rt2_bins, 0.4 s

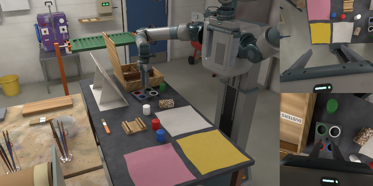R 442 -303 87, 0 -1 -100, -6 100 -1, 40. L 370 273 441, 0 0 -100, 0 -100 0, 128. Base. Camera 1091 976 791, -38 -80 -47, -89 45 -4

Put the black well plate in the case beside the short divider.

0 128 129 104 128 129 128 195 128 128 128 128 128 128 0 128 128 128
